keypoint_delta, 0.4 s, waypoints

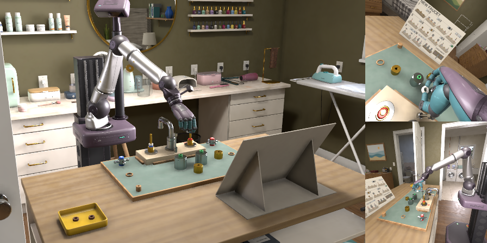R 30 534 1634, 9 99 6, 58 0 -82, 8, tips 17 29 106, 19 58 108, 7 45 64, -10 42 57, -22 41 52. Base. Camera 674, 0 28 96, 100 -1 0

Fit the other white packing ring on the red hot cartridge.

R509500597500500497495500504t500502499i501495498m500500500r500500500l500500500
